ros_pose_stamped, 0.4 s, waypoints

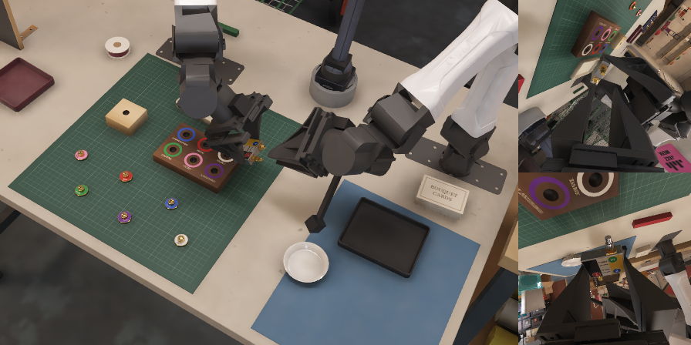R 304 -55 95, -8 68 -72, -99 3 13, 49. L 321 15 129, -17 -89 -42, 38 -45 81, 26. Camera 930 248 963, -55 -24 -80, -46 89 5
right_pose: {position: {x: 0.3045, y: -0.0545, z: 0.0950}, orientation: {x: -0.631, y: 0.682, z: 0.299, w: 0.220}}
right_gripper: {position: 0.0493}
left_pose: {position: {x: 0.3208, y: 0.0154, z: 0.1291}, orientation: {x: 0.835, y: 0.122, z: -0.175, w: 0.508}}
left_gripper: {position: 0.0257}

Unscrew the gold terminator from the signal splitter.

right_pose: {position: {x: 0.3044, y: -0.0547, z: 0.0948}, orientation: {x: -0.631, y: 0.682, z: 0.299, w: 0.220}}
right_gripper: {position: 0.0444}
left_pose: {position: {x: 0.3189, y: -0.0121, z: 0.1034}, orientation: {x: 0.825, y: 0.080, z: -0.191, w: 0.525}}
